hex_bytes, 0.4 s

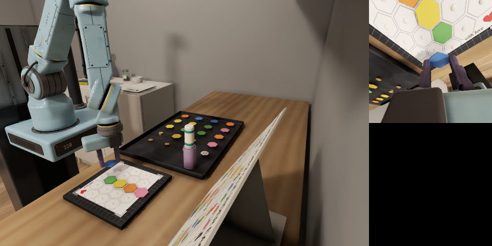R -214 347 556, 1 100 0, -85 1 -52, 34. Base. Camera 1184, -1 39 92, 100 2 0

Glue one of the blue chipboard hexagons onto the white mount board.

8359568AA7E27F881C918800800800
